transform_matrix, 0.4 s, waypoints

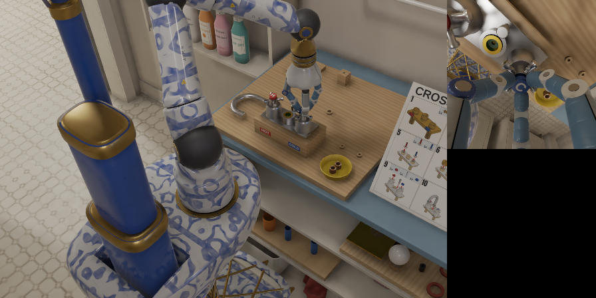R 389 -64 897, 0 0 -100, 18 -98 0, 16, tips 0 -17 145, 14 7 146, -13 8 146. Base. Camera -485 -652 1799, 49 52 -70, 65 -76 -10
matrix: 0.984 0.178 0.001 0.389 0.178 -0.984 -0.003 -0.064 0.000 0.003 -1.000 0.897; gripper: 0.016; thumb: 0.000 -0.017 0.145; index: 0.014 0.007 0.146; middle: -0.013 0.008 0.146
base: 0.000 0.000 0.000

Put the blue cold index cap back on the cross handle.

matrix: 0.994 -0.108 0.000 0.389 -0.108 -0.994 -0.004 -0.064 0.000 0.004 -1.000 0.895; gripper: 0.001; thumb: 0.000 -0.008 0.141; index: 0.002 -0.001 0.140; middle: -0.001 0.001 0.140
